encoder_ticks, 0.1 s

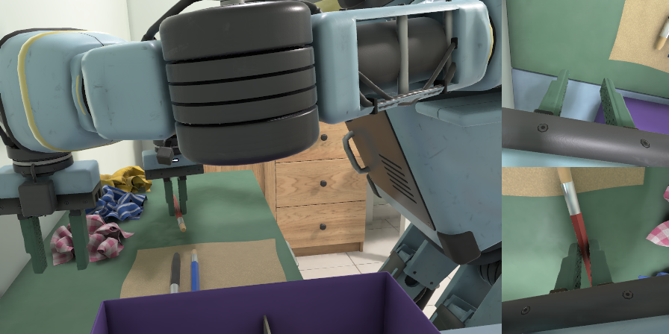R joints 98 32 -88 110 74 -89 -21, 436 -107 835, 0 -1 -100, 99 16 0, 12. L joints 111 37 -91 88 87 -86 -38, 560 206 899, 0 0 -100, -100 -1 0, 40. Torso joints 416. Base. Camera 371 716 1153, -10 -95 -28, -99 11 -4
3166,2408,1048,3299,2886,1038,1810,12,3316,2467,1016,3049,3035,1064,1612,40,416,0,0,2048

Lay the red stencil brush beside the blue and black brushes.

3161,2323,1052,3262,2879,1021,1876,9,3316,2467,1016,3050,3035,1065,1612,40,416,0,0,2048
